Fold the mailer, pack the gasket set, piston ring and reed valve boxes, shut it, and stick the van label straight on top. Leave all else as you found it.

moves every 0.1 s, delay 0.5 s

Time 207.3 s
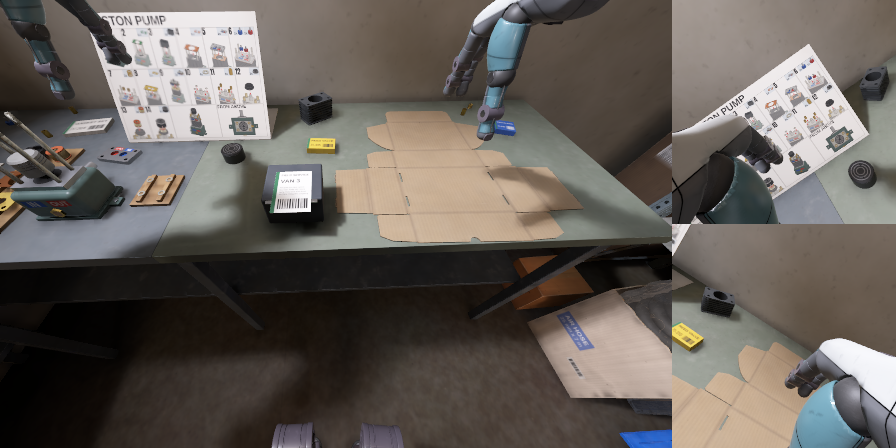C553 R547544342500600500498500600119t521486652i530630654m506630655e646534274 L393534353500600501501501400119t522514652i530370654m506370654e331546255 E500553

hold
R500498500 L500498500
R500493499e498500502 L500493500e503499503
R500487499e496497503 L500486499e504496505
R500481500e496492503 L500480499e505492505
R500477500e496487503 L500477499e506488507
R500472500501500500500e495484503 L500472500e507485507
R500473500e496482502 L500474500e506483506
R500476500e497482500 L501476500501500500500e504483503
R500478500e498481500 L500478500e503483502
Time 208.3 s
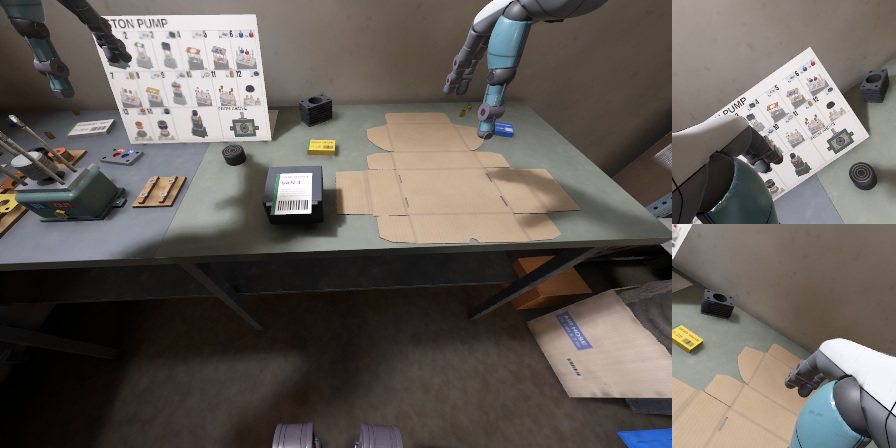C553 R547544342500600500498500600119t521486652i530630654m506630655e645535276 L393533353500600501501501400119t522514652i530370654m506370654e332547258 E500553

R500481500e498484500 L500481500e503485502
R500482500e498485500 L500482500e503485502
R500482500e498484499 L500482500e503484502
R500480500e498482499 L500480500e503483502
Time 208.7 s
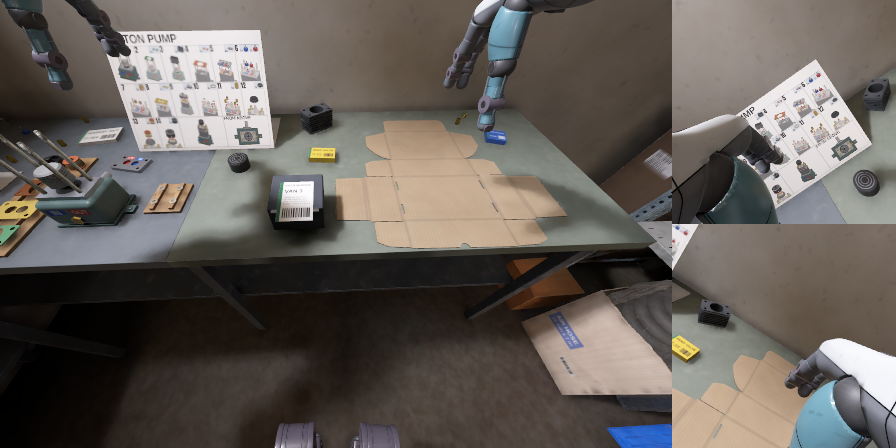C553 R547542345500600501498499600119t521486652i530630654m506630655e644537279 L393532356500600501501501400119t522514652i530370654m506370654e335549262 E500553

R500480500e498482499 L500480500e503483501
R500479500e498480499 L500478500e503481501
R500478500e498479499 L500477500e503480501
R500478500e498479499 L500478500e503480501
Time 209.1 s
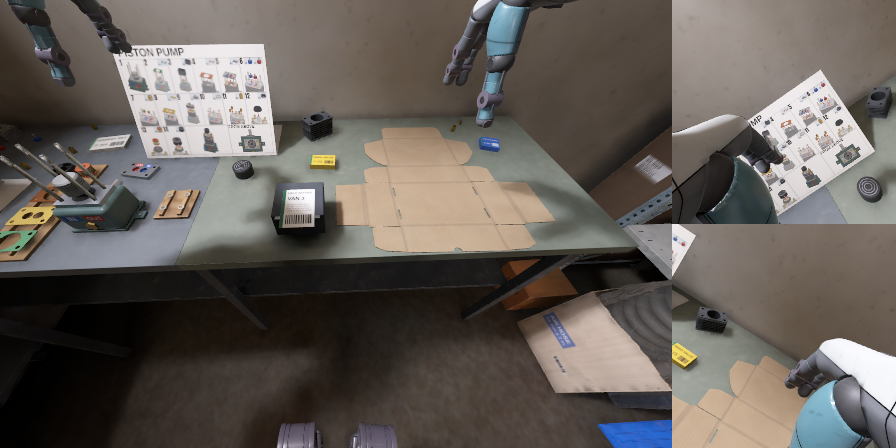C553 R547541346500600501498499600119t521486652i530630654m506630655e643538281 L393531357500600502501502400119t522514652i530370654m506370654e336551265 E500553

R500477500e498479499 L500478500e503481501
R500479500e499480498 L500479500e503481501
R500480500e499481498 L500480500e503482501
R500483500e499483497 L500483500e503484499
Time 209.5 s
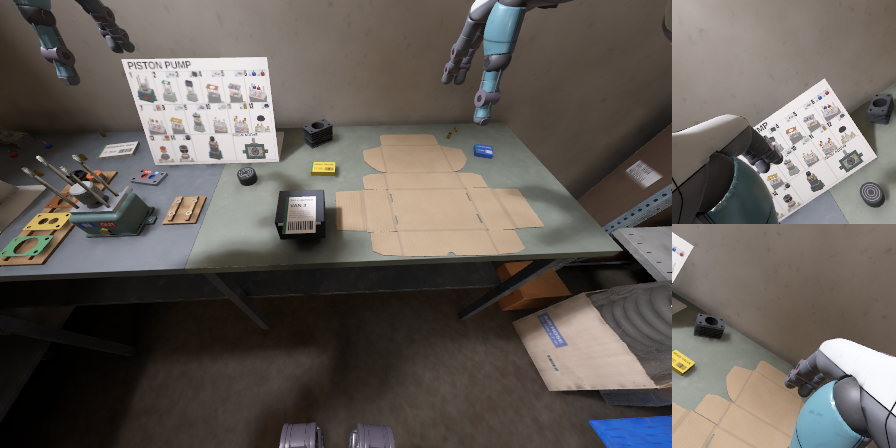C553 R547542349500600501498499600119t521486652i530630654m506630655e642539282 L393531359500600502501502400119t522514652i530370654m506370654e337552267 E500553

R500482500e499481496 L500483500e503482498
R500485500e500480494 L500484501e503482497
R500490500e500485495 L501490501499500500500e503487497
R500497501499500500500 L501498501e503496500
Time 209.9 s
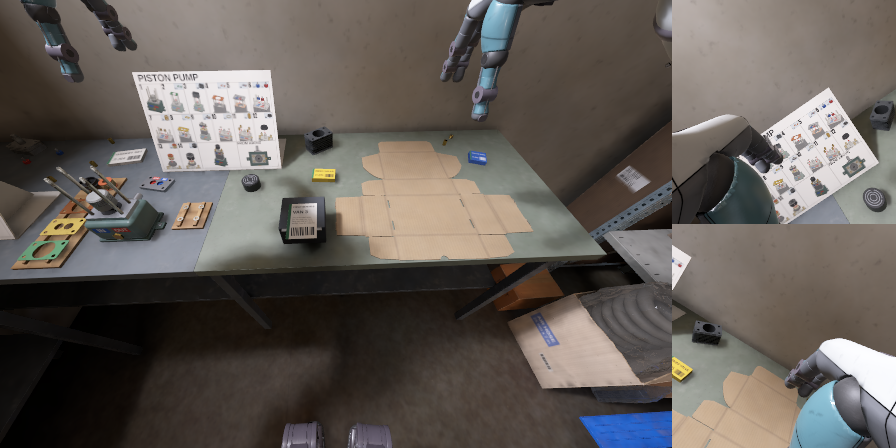C553 R547542351500600501498499600119t521486652i530630654m506630655e642540284 L393532362500600502501502400119t522514652i530370654m506370654e338553270 E500553

R500501501 L500502501e502501501
hold
hold
hold
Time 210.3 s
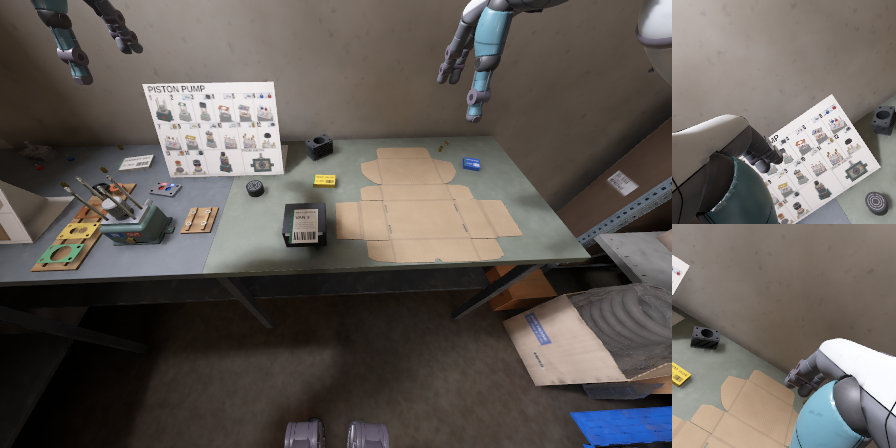C553 R546545354500600501498499600119t521486652i530630654m506630655e641543285 L392535365500600502501502400119t522514652i530370654m506370654e339557273 E500553

hold
E496498
E477489
E446475
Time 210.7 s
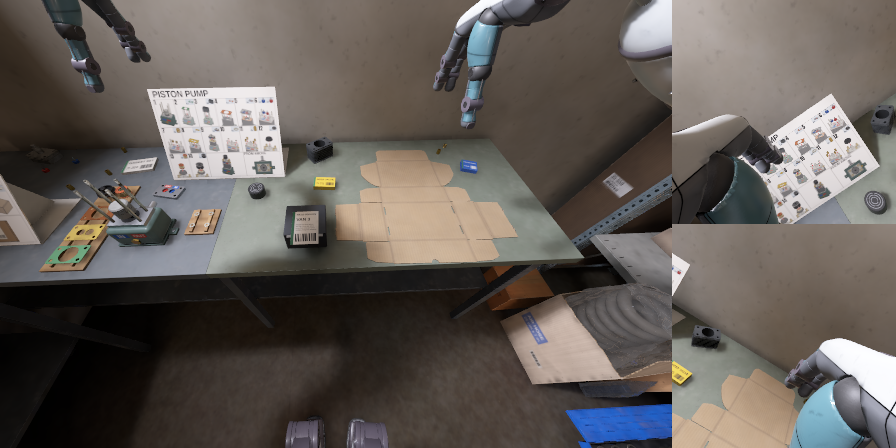C553 R546547355500600500498500600119t521486652i530630654m506630655e641545286 L393537366500600501501501400119t522514652i530370654m506370654e340559273 E500553

E410458
E382445
E369439
E374441
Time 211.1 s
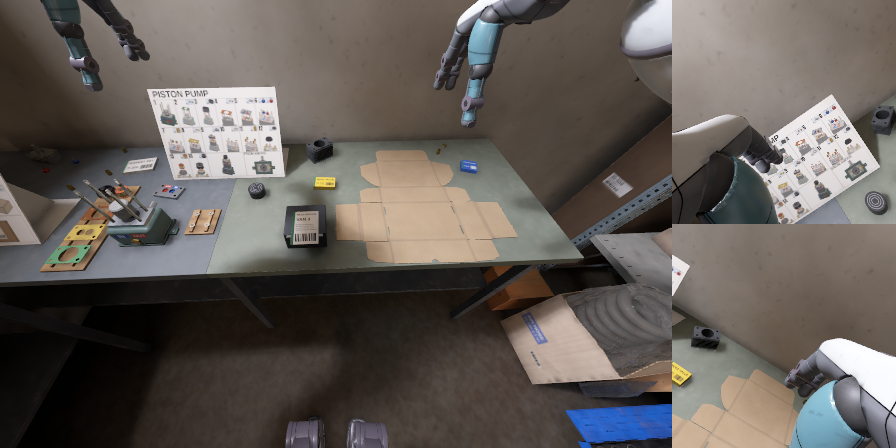C553 R546547355500600500498500600119t521486652i530630654m506630655e641545287 L392537366500600501502501400119t522514652i530370654m506370654e339559273 E499553

E397451
E432468
hold
hold
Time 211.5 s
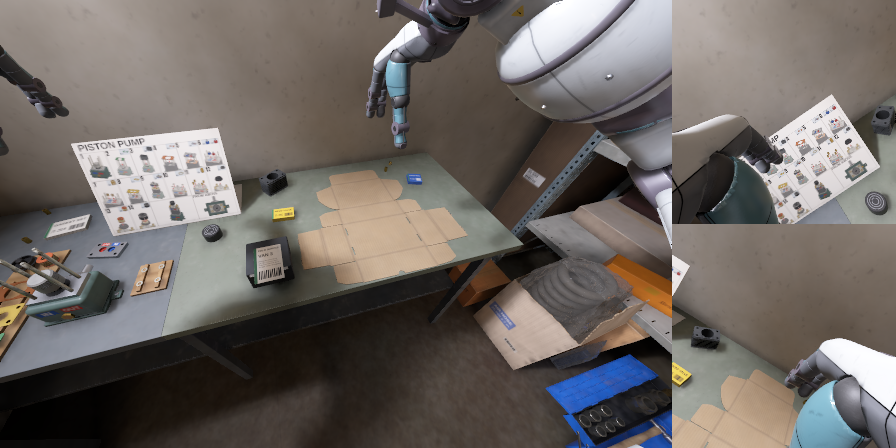C544 R499551364500600500464500593119t521486652i530630654m506630655e612548331 L351541321500600501535501406119t522514652i530370654m506370654e333563216 E479543

hold
hold
hold
hold
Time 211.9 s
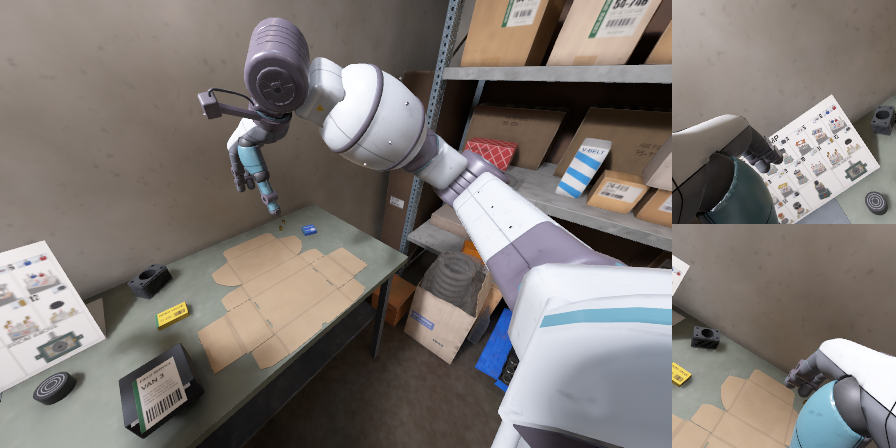C533 R444555353500600500430500571119t521486652i530630654m506630655e560553368 L325546255500600501570501428119t522514652i530370654m506370654e350568152 E456532

hold
Li499500500m500506500
Li496500500m500535495
Li494500499m501564471
Li493500499m502563449
Lm503539446
hold
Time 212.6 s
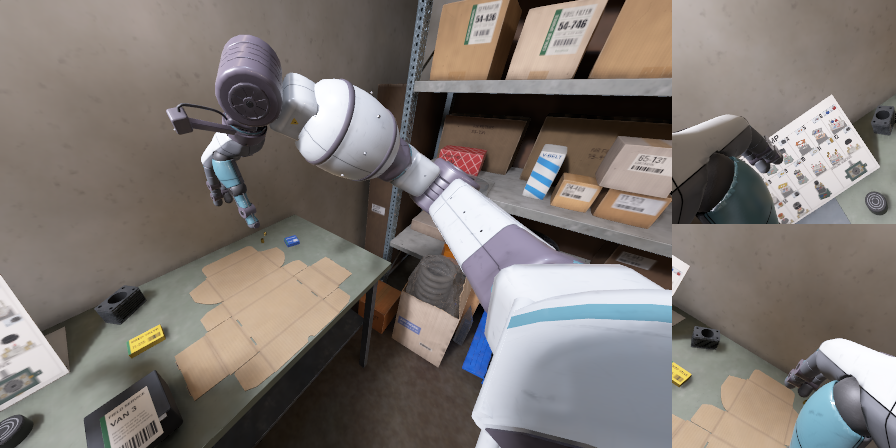C532 R440556352500600500428500569119t521486652i530630654m506630655e556554370 L324546250500600501572501430119t522514652i530370654m506370654e352568147 E454531

hold
Lm500501496
hold
Rm500499500
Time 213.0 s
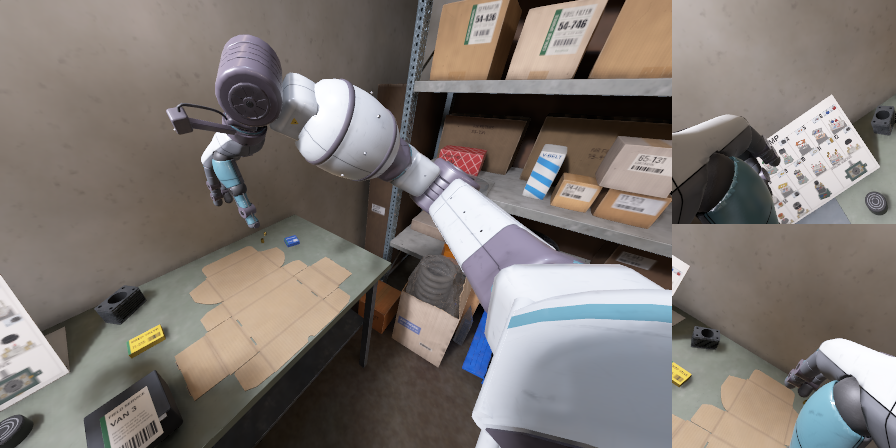C532 R440556352500600500428500569119t521486652i530630654m506630655e556554370 L324546250500600501572501430089t522514652i523371653m507439616e352568147 E454531

Ri497500500m500482500
Ri494500500m500450485
Ri493500499m502433457
Ri494500499m503446442
Rm503474455
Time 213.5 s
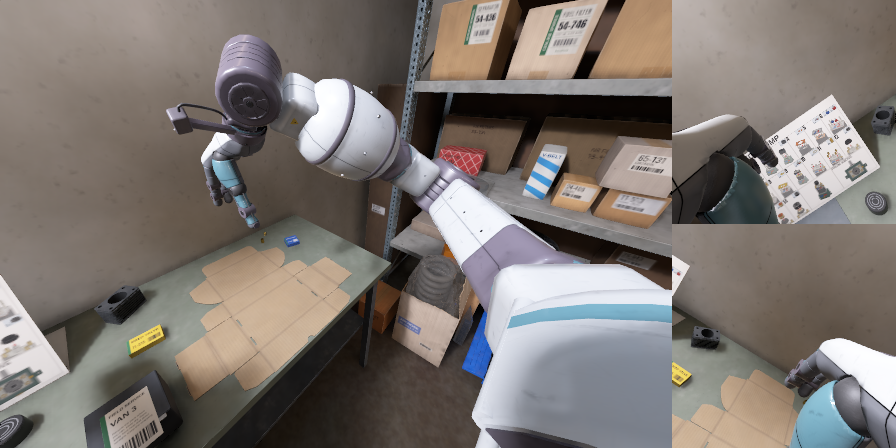C532 R440556352500600500428500569119t521486652i530630654m506630655e556554370 L324546250500600501572501430086t522514652i522370652m509445593e352568147 E454531

Ri499500500
Rm500498493
hold
Rm500500499
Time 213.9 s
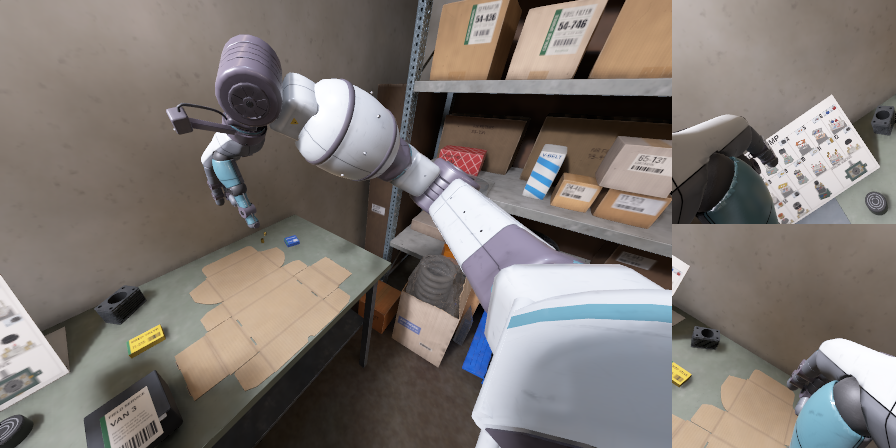C532 R440556352500600500428500569092t521486652i524629653m506569627e556554370 L324546250500600501572501430086t522514652i522370652m508445593e352568147 E454531

hold
hold
R500501499499500500500
R500502498498500500500
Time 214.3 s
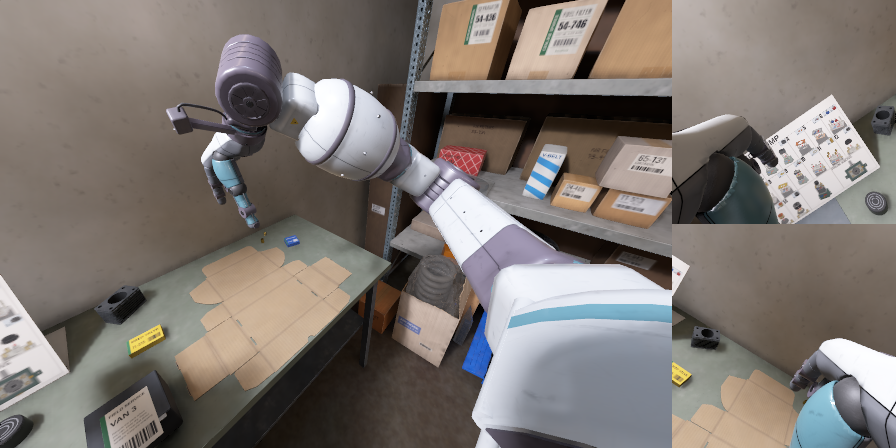C532 R440556352500600500428500569085t521486652i522629653m508554593e556554370 L324546250500600501572501430086t522514652i522370652m508445593e352568147 E454531

R500504496496500500500
R500506494495499500500
R500507493493499500500
R500508491492499500500
R500509489490500501500e506504499
R500510486488500501500e508504499
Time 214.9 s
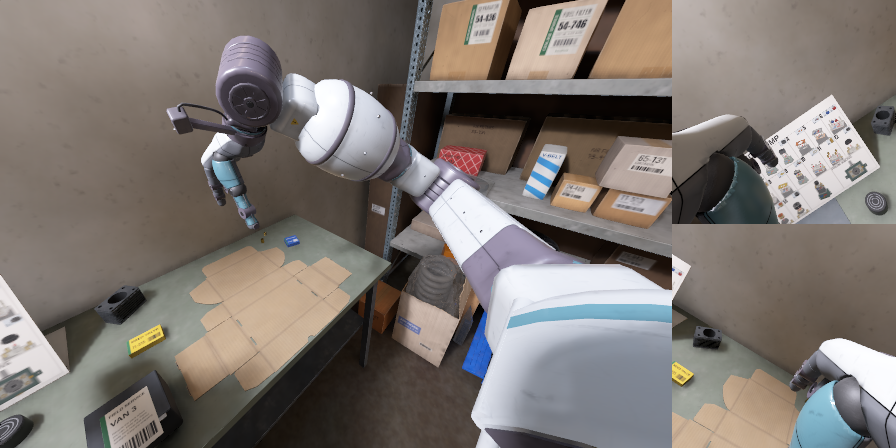C532 R440557351500600497428502569085t521486652i522629653m509554593e556554370 L324546250500600501572501430086t522514652i522370652m508445593e352568147 E454531

R501510484486500501500e507504498
R501510482485499500500e506506498
R501510480484500500500e507507498
R501509479482500500500e508508498
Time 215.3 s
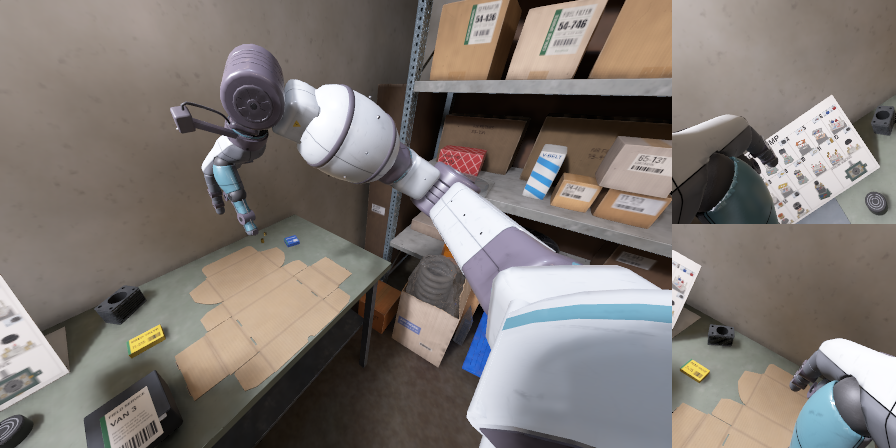C532 R440560347500599487427509568085t521486652i522629653m509554593e557556370 L324546250500600501572501430086t522514652i522370652m508445593e352568147 E454531

R502508478480501500500e509508498
R503505477478502500500e509509497
R503503476476502500500e511509497
R503500475475503500500e511508496
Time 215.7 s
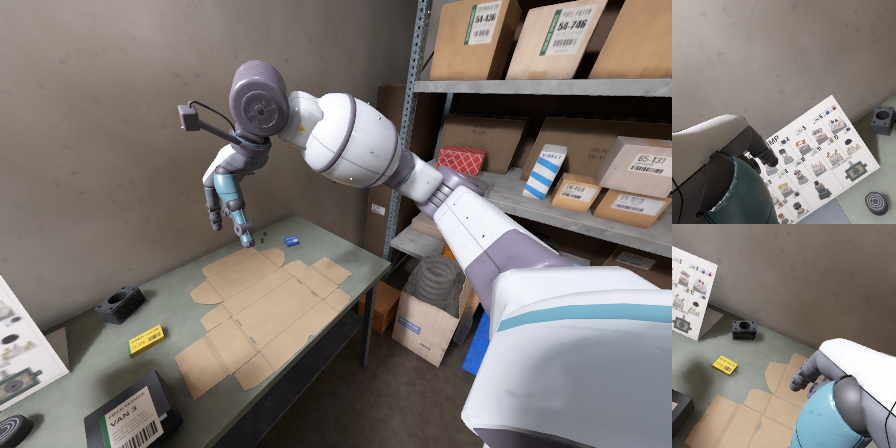C532 R440564339499595467427522564085t521486652i522629653m509554593e560558369 L324546250500600501572501430086t522514652i522370652m508445593e352568147 E454531

R504498475474503499500e512509496
R504493476472504498500e512509496
R504490477470505497500e513509496
R504486480469506497500e514509495
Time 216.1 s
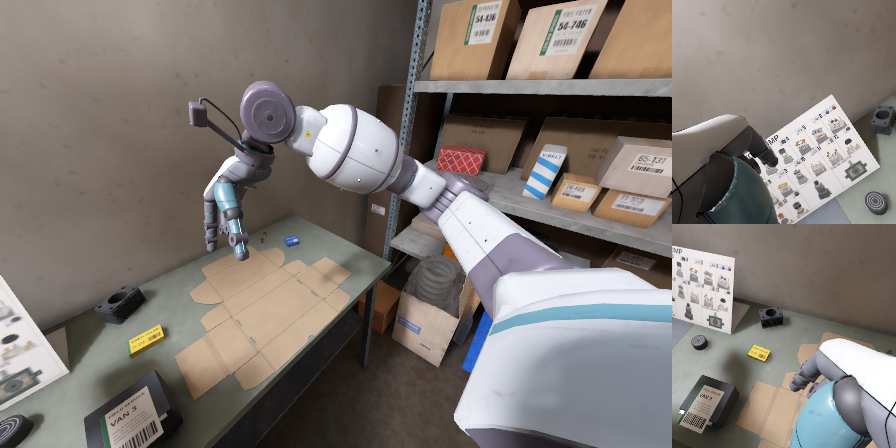C532 R441565328499581441428540557085t521486652i522629653m509554593e563562368 L324546250500600501572501430086t522514652i522370652m508445593e352568147 E454531

R503481483468507497500e514509494
R503478487467507496500e514510494
R502475491466507494500e514508495
R501473496465508493500e515507495
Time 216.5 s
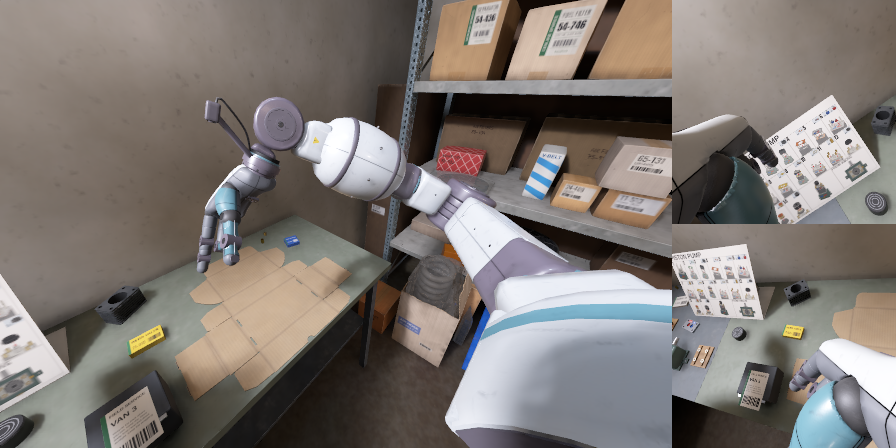C532 R443562317496554416432560542085t521486652i522629653m509554593e568565367 L324546250500600501572501430086t522514652i522370652m508445593e352568147 E454531

R499469502464509493500e515507494
R498468508463509492500e515508493
R496466514462509491500e513506494
R493466519461509490500e512504495
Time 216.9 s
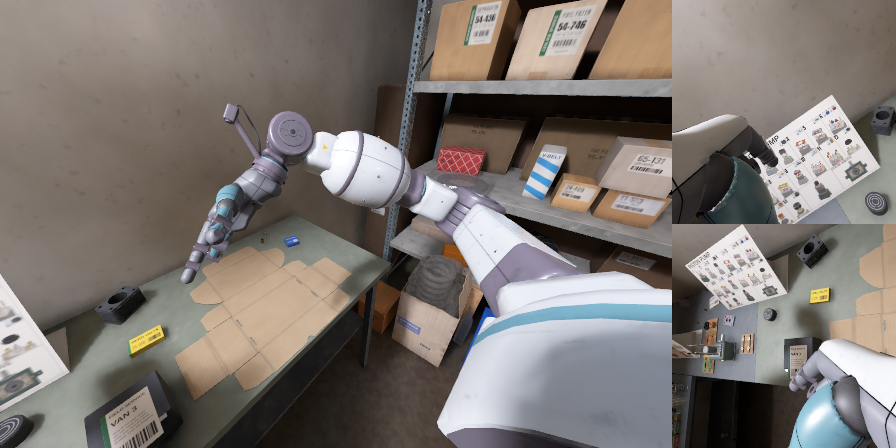C532 R444552310490513401439578517085t521486652i522629653m509554593e573569365 L324546250500600501572501430086t522514652i522370652m508445593e352568147 E454531

R488466525460509490500e509503496
R483466530459509490500e505500498
R478469533459508488500e501499500
R473473535459508487500e497498502
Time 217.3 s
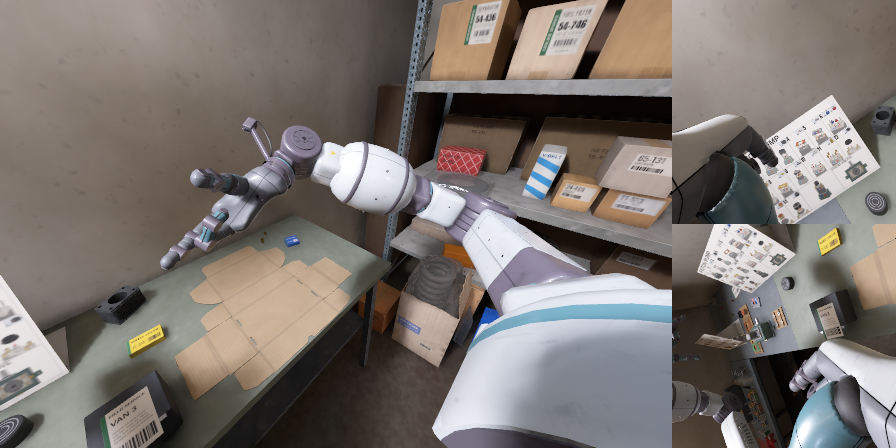C532 R442537313476466409449584482085t521486652i522629653m509554593e579571362 L324546250500600501572501430086t522514652i522370652m508445593e352568147 E454531

R468476537459508485500e494496503
R464484539459508483500e490492505
R461492539459507481500e488490506
R459503537459507479500e487490506
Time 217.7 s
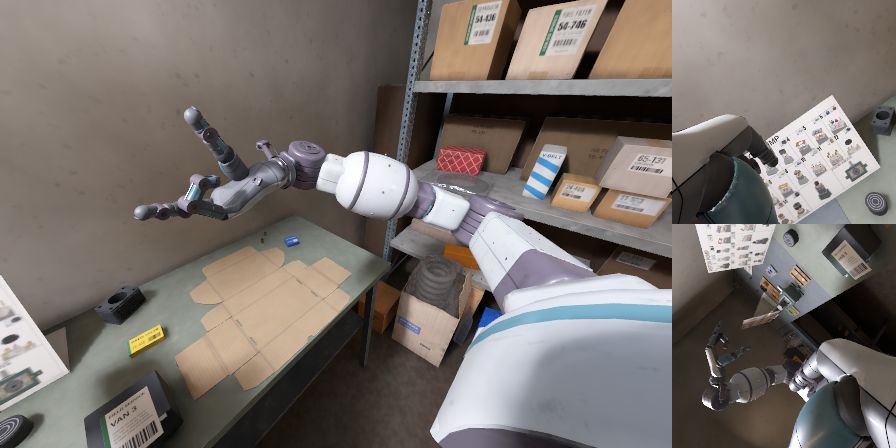C532 R435521325459429443457571444085t521486652i522629653m509554593e581571362 L324546250500600501572501430086t522514652i522370652m508445593e352568147 E454531

R459512534460506478500e486486507
R460522530461506476500e486485507
R463531525462505475500e486485506
R467537519463505473500e486483506
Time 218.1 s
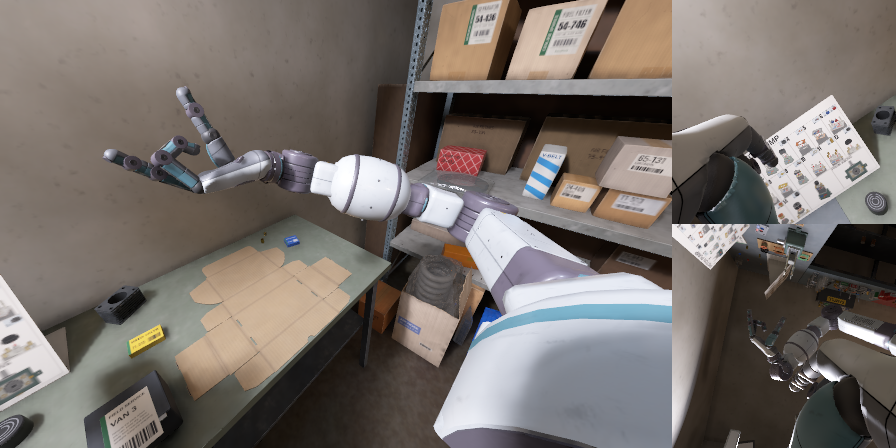C532 R421514343438422491463540416085t521486652i522629653m509554593e577568364 L324546250500600501572501430086t522514652i522370652m508445593e352568147 E454531

R472543511465505472500e487480506
R478545502468504472500
R484542493472504473500
R491539488476503473500e489476504
